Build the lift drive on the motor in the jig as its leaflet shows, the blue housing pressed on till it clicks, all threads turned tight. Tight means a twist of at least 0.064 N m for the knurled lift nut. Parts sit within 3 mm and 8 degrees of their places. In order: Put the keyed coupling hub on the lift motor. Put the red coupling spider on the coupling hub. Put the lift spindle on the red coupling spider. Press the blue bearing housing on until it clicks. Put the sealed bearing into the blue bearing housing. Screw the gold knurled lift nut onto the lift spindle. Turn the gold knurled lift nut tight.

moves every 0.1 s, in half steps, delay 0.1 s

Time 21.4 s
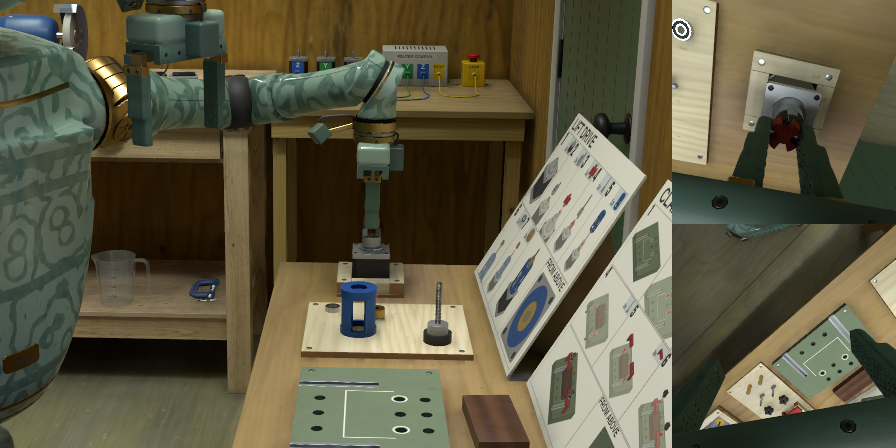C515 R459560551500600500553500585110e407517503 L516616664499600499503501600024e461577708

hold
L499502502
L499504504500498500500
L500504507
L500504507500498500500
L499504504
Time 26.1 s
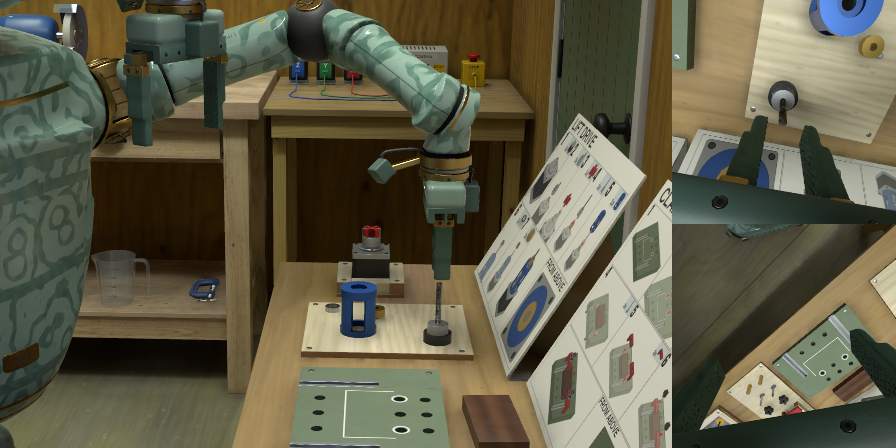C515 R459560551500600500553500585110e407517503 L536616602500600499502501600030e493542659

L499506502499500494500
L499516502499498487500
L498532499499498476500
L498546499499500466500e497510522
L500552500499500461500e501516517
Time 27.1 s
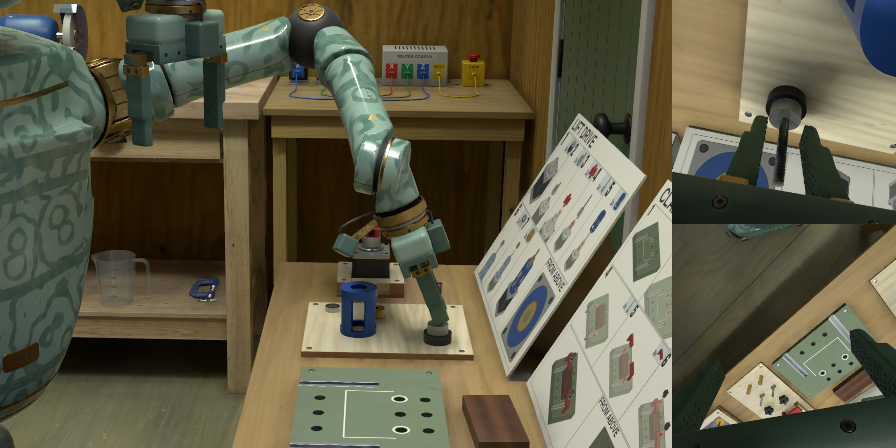C515 R459560551500600500553500585110e407517503 L536632602537593498501502600030e493545663

hold
L499498502500502500470
hold
hold
hold
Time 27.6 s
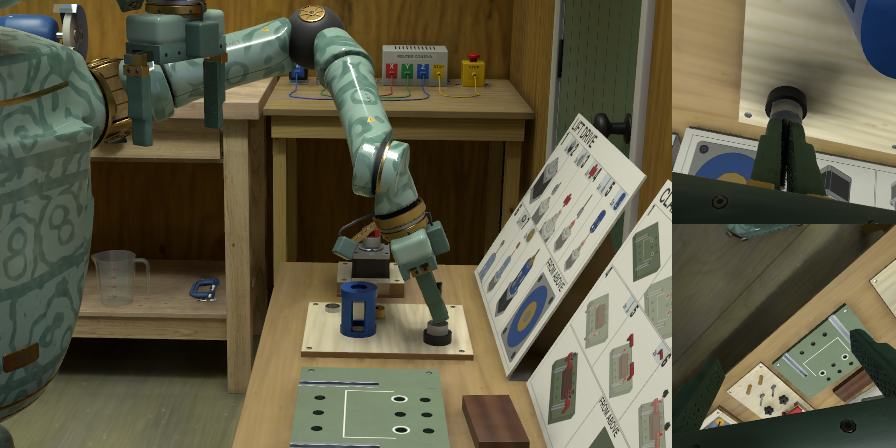C515 R459560551500600500553500585110e407517503 L536632602537593497502502600007e493545663

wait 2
L498492499
L498484499
L497470501
L499460502
L500452500
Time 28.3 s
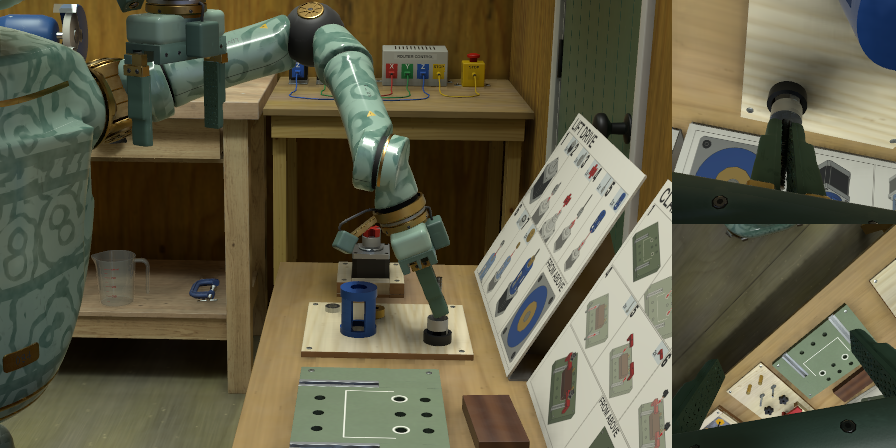C515 R459560551500600500553500585110e407517503 L536627602537593497502502600007e492542664

L500452500
L497464501
L497478501
L500490500
hold
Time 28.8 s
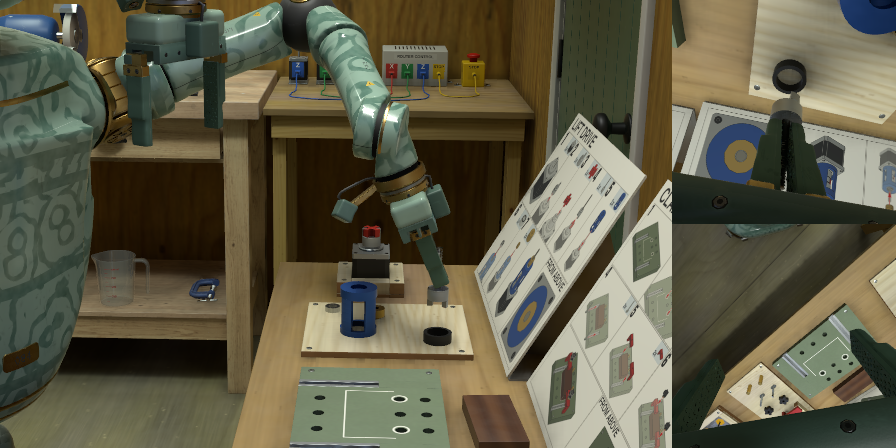C515 R459560551500600500553500585110e407517503 L536619602537593498502502600007e491539665

L500498500
hold
L499496502
L496494507500502500500e497508515
L493490514500508500500e493510529
L490484529500516500500
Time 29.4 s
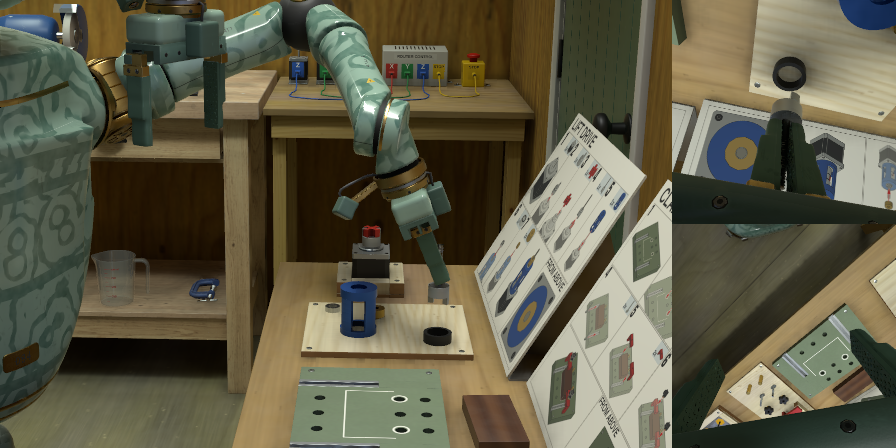C515 R459560551500600500553500585110e407517503 L535618603537593497505502600007e490540668

L485480548500526500500
L476480568500538500500
L472478582500546500500
L468478589499552502500
L467480593501554503500
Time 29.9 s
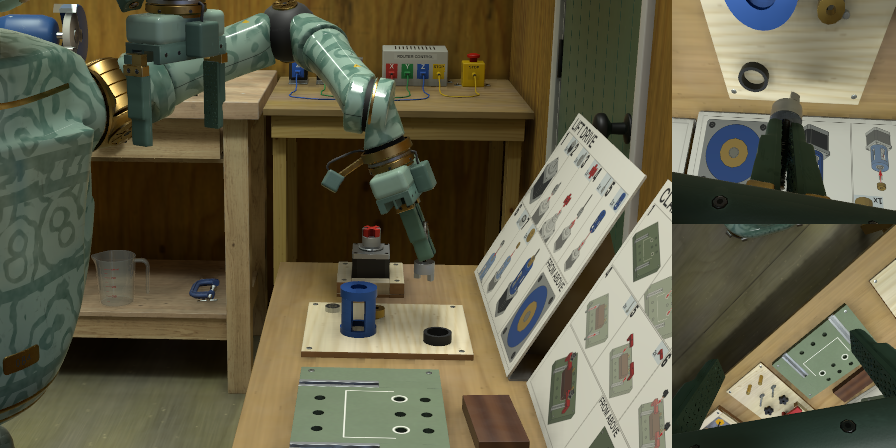C515 R459560551500600500553500585110e407517503 L531612619536592485534502594007e477551694

L465480597502556501500
L465480597500558500500e422620563
L465480597500558500500e427608541
L465480599502556501500
L468480596502554501500
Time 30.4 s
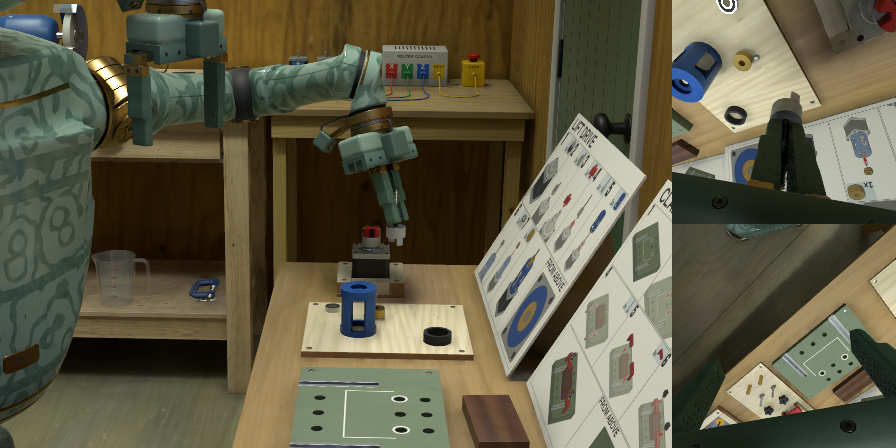C515 R459560551500600500553500585110e407517503 L522606644525592469575501566007e458581709

L470486588502550501500
L475496574501542498500
L480504559501532498500
L487512534502518501500
L496518514
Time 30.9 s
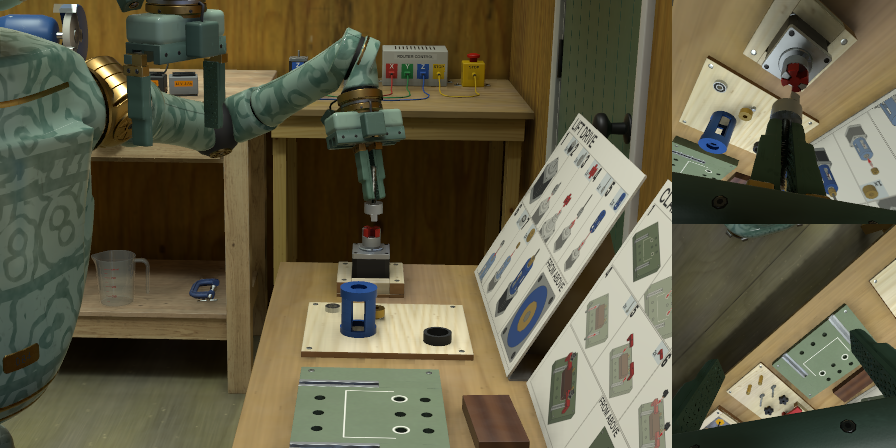C515 R459560551500600500553500585110e407517503 L516606664513592462594500533007e450589711

L499514502502502501500
hold
hold
hold
hold
L502500501
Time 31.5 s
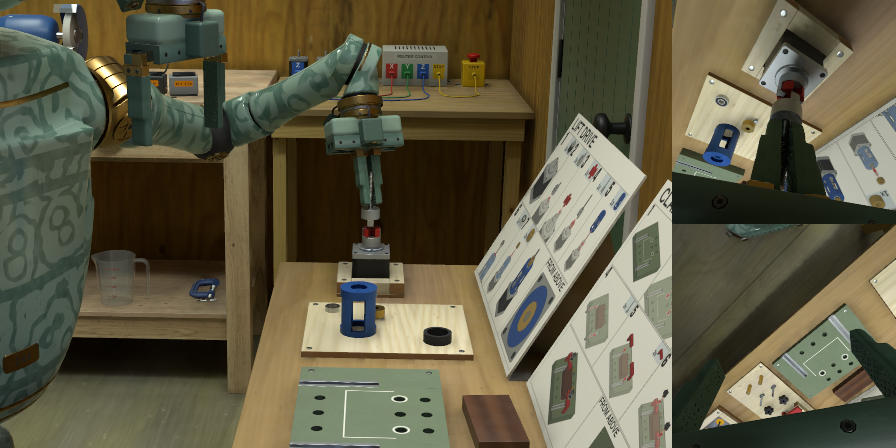C515 R459560551500600500553500585110e407517503 L516608664512592463595500533007e450590711

L503502502
L502506501
L500508500
L498508499
L498506499
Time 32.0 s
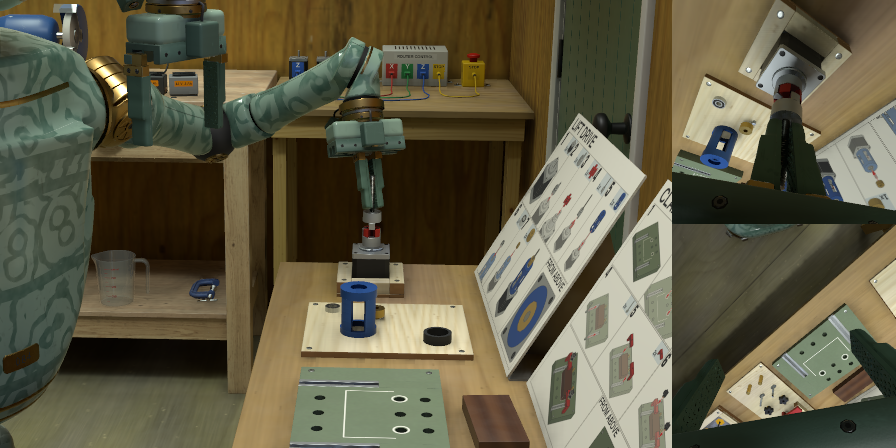C515 R459560551500600500553500585110e407517503 L516609664512592463595500533007e450591710

L498508499
L499508502
L499508502
L500506500
L498508499
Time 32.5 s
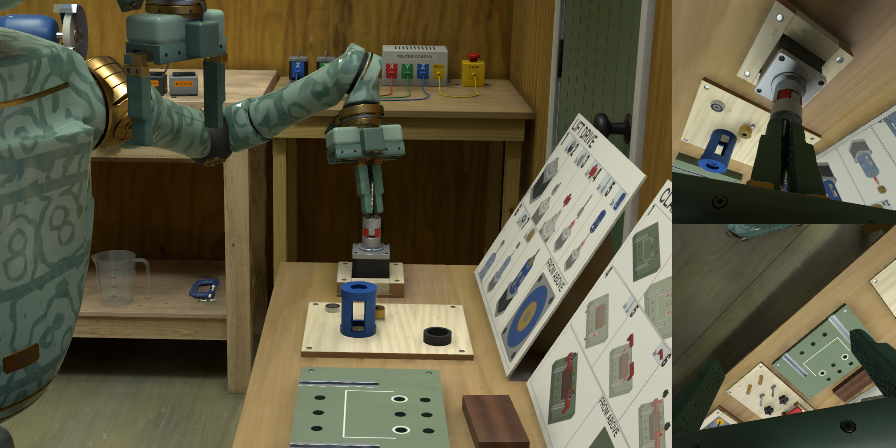C515 R459560551500600500553500585110e407517503 L516611664512592463594500533007e449592710

L498506499
L500498500
hold
hold
hold
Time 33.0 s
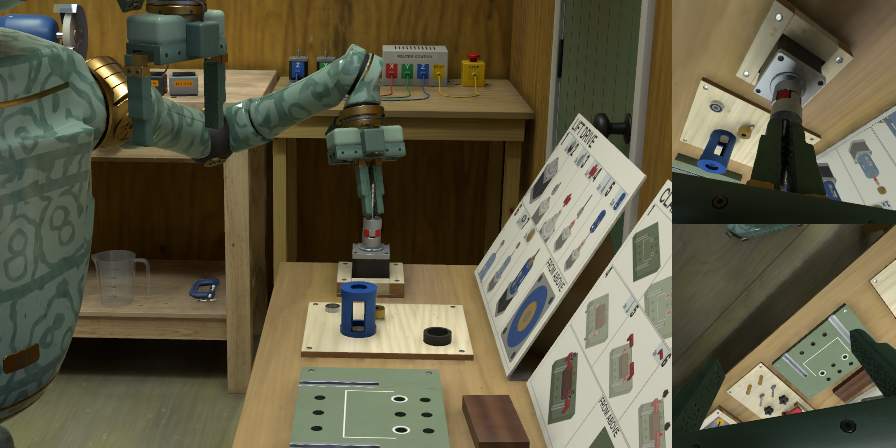C515 R459560551500600500553500585110e407517503 L516611664512592463594500533007e449592710

hold
hold
L497500501500500500521
hold
hold
hold
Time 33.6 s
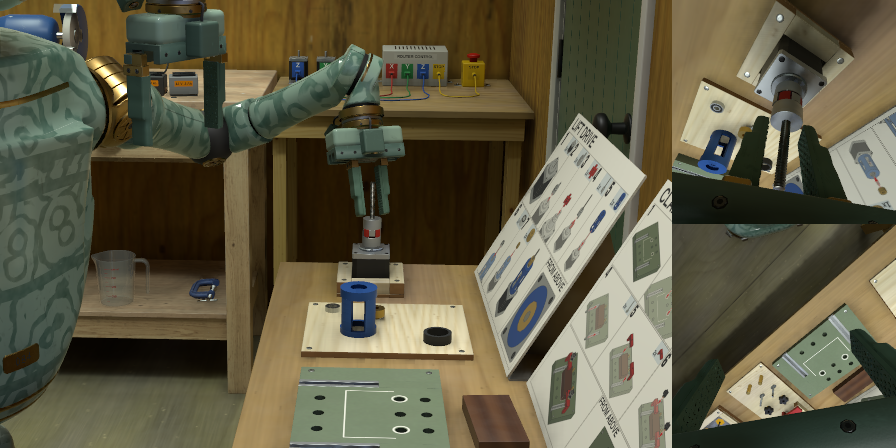C515 R459560551500600500553500585110e407517503 L516612664512592463594500533028e449592710

L500496500
L500488500
L498474499503500502500
L498452499508500503500
L497432493511498502500
L494424472512494503500
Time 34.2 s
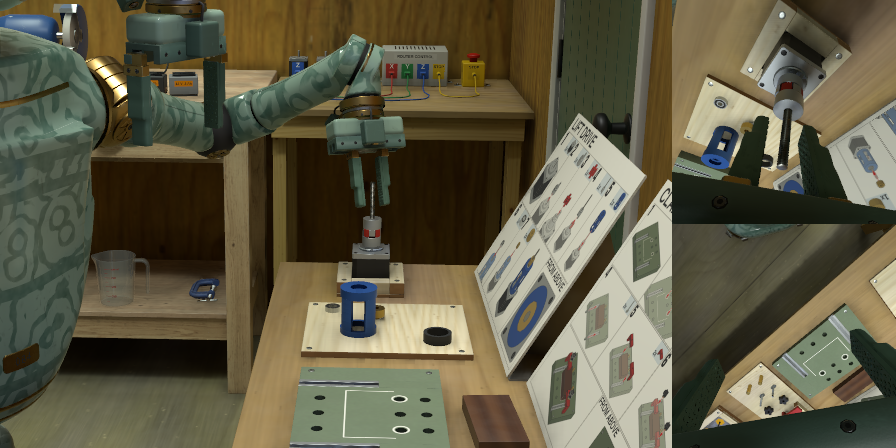C515 R459560551500600500553500585110e407517503 L516602664511594467594500533028e452584711

L494434448514488504500
L490478424514482507500
L487522410514480507540
L486546405513478506540
L486548405513478506528
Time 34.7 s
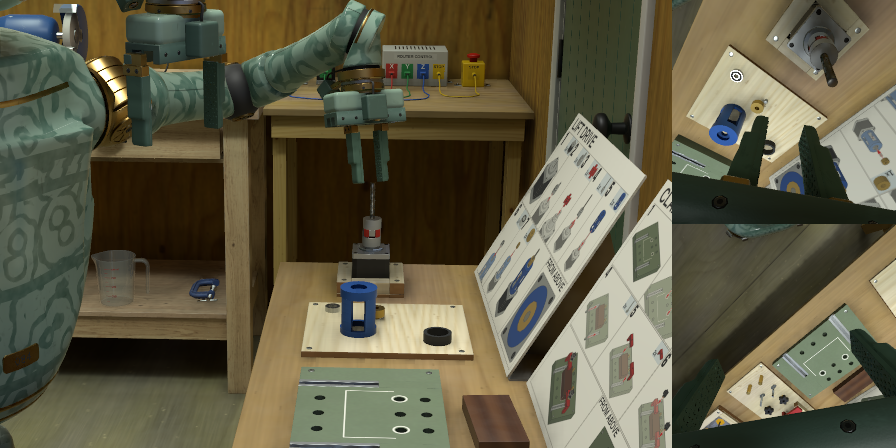C515 R459560551500600500553500585110e407517503 L514598647509597480589501545058e464569707

L486548405512478508500
L488548406512478508500
L488548406512480508500
L487548407512480508500e568440408
L488544420509482508500e556462415
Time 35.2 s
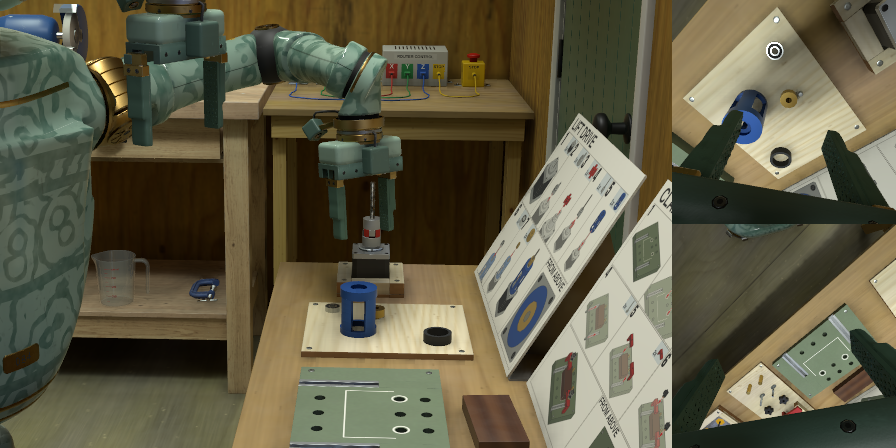C515 R459560551500600500553500585110e407517503 L510613619504600495578501563070e481550689

L492540440506486506500
L497532462502492504500
L498522482502496501500
L499510494
hold
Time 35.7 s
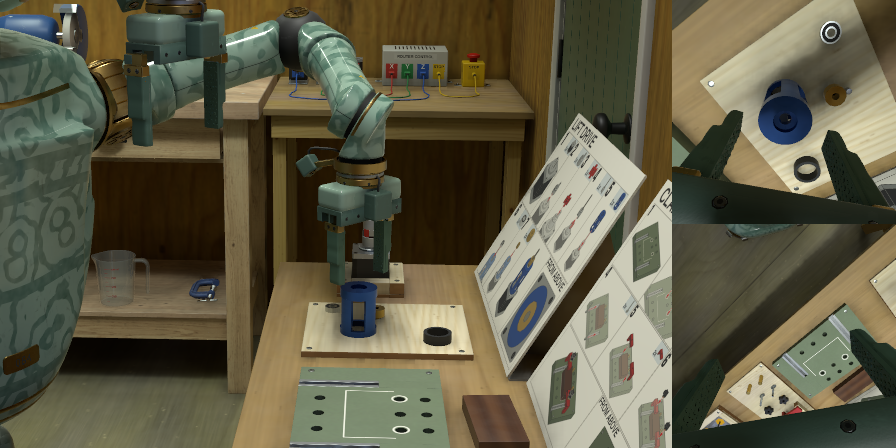C515 R459560551500600500553500585110e407517503 L509620610500600499573501569070e488548678

hold
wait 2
L499504502
L499512502
L499522502499498502500
L499532504
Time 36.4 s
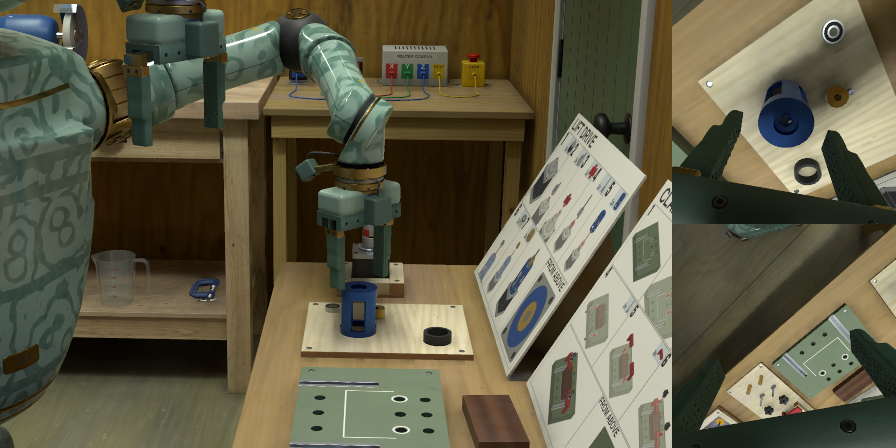C515 R459560551500600500553500585110e407517503 L509622610500600498573501569070e488549678

L499536504500498500500
L498534503e504504493
L499526502e504498491
L500514500
L500506500
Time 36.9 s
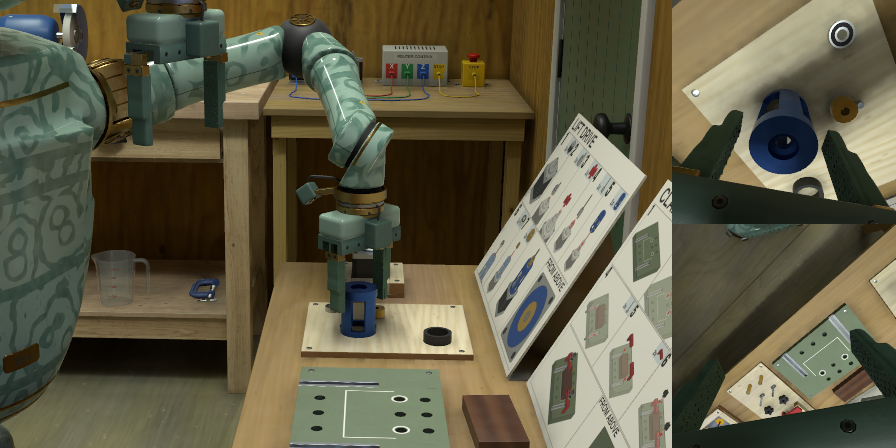C515 R459560551500600500553500585110e407517503 L509630610500600498572501569070e489550676

L500502500
hold
L497498501500500500460
L499498502500500500460
L499500502500500500460
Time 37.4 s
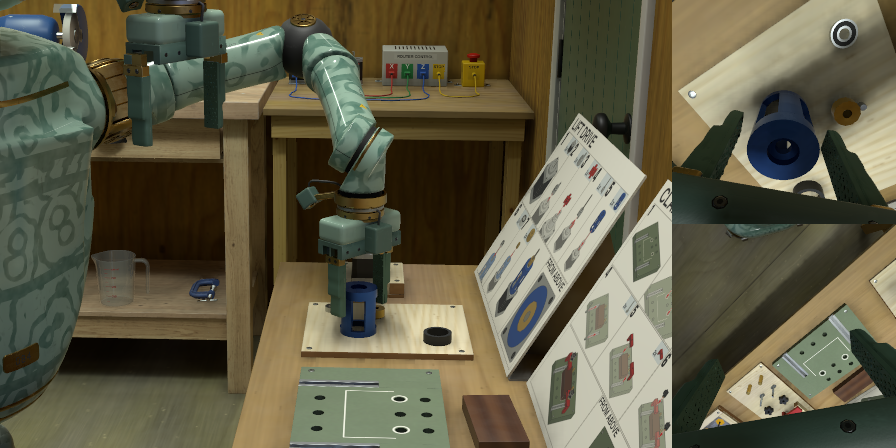C515 R459560551500600500553500585110e407517503 L509631610500600498572502569050e489550677

L500500500500500500490
L500500500500500500490
L500500500500500500490
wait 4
L499490502
L498480506
L501462517
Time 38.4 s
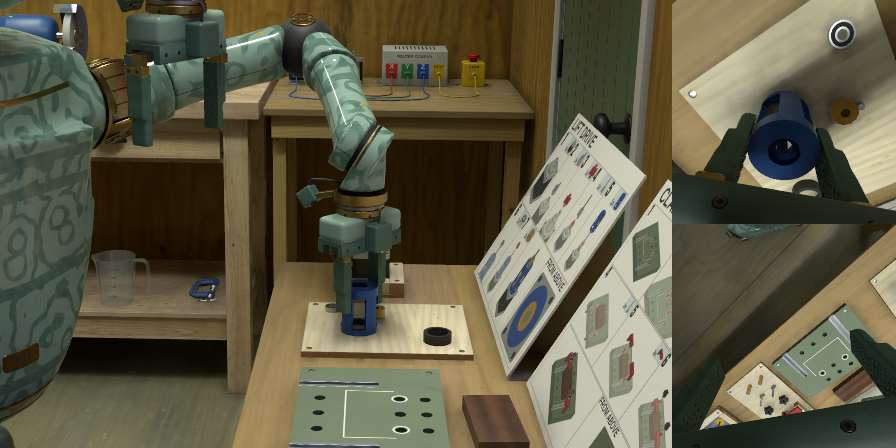C515 R459560551500600500553500585110e407517503 L509628611500600498572502569050e489549677

L502448530
L504436548
L506430564e460510564
L508428575
L507430579
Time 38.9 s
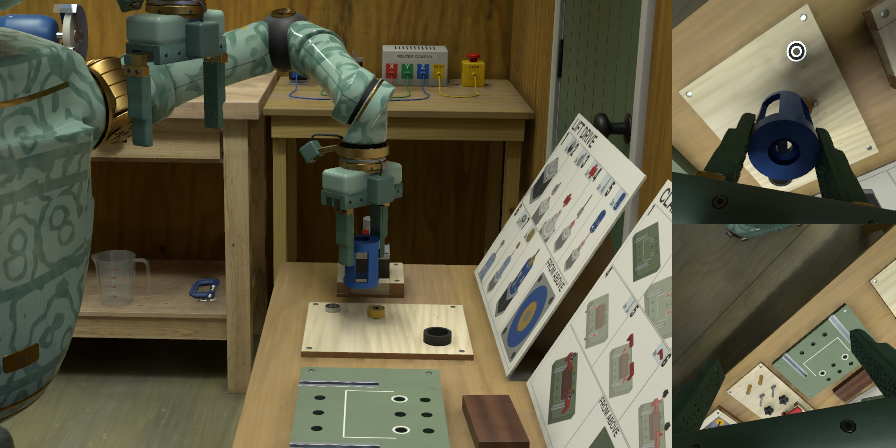C515 R459560551500600500553500585110e407517503 L511613624500600498572502569050e480550691

L509430580502500501500
L509432580
L509432580502502501500
L508432582
L510436583
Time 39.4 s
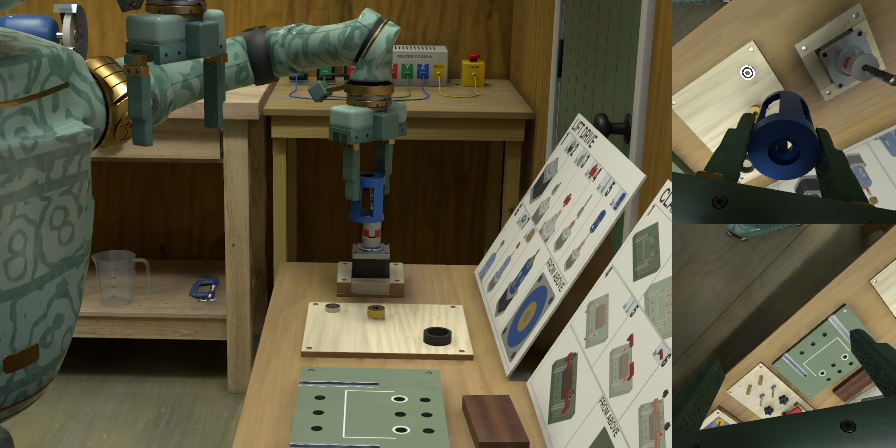C515 R459560551500600500553500585110e407517503 L513596645500600497572502569050e470558702

L512442580
L508460560
L505482537
L502494526
L502496523500502500500
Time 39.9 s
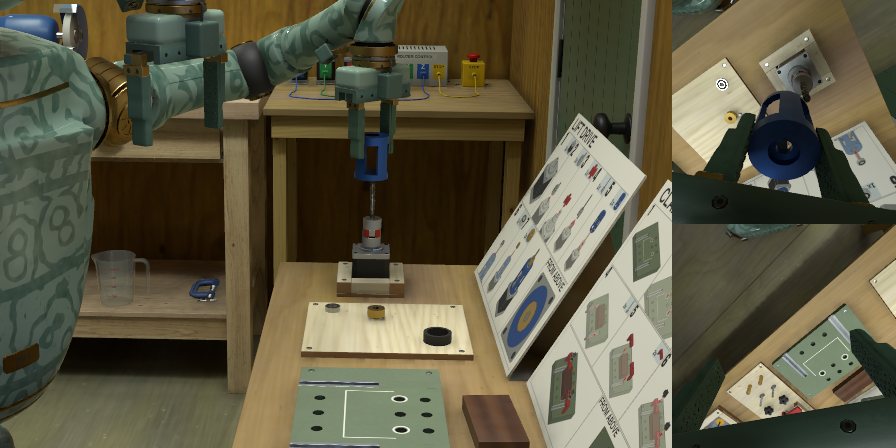C515 R459560551500600500553500585110e407517503 L515587659500600498572501569050e467564705

L502494523
Re499500502 L502498523500500500500e491502506
L501522520e488508511
L500548519e483518515
L499558512
